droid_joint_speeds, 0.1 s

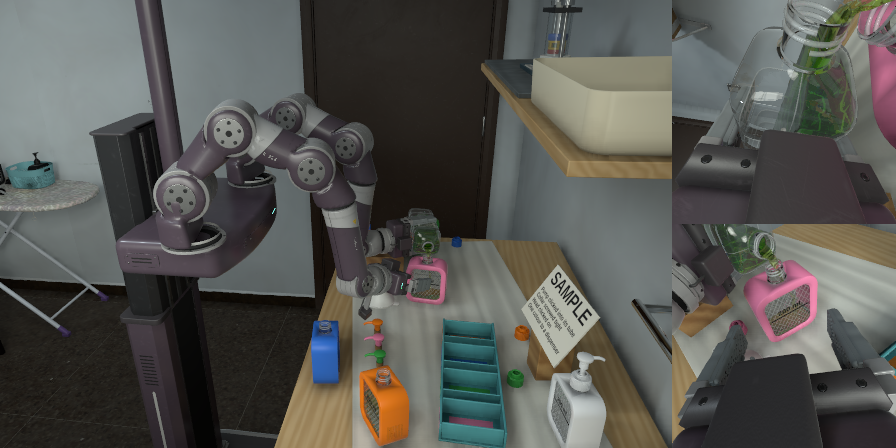R joints -11 41 65 64 -51 -62 8, 492 50 116, 49 79 -36, 85 -53 0, 94. L joints -12 60 40 86 41 -94 -84, 543 239 153, 87 49 -2, 0 -3 -100, 72. Torso joints 843. Base. Camera 518 -1069 742, -16 90 -40, 99 17 -3

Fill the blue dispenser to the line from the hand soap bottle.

[0.00, 0.00, 0.00, 0.00, 0.00, 0.00, 0.00, 0.00, 0.00, -0.02, 0.00, 0.01, 0.00, 0.00, 0.00, 0.33, 0.000, 0.000, 0.000, 0.00]
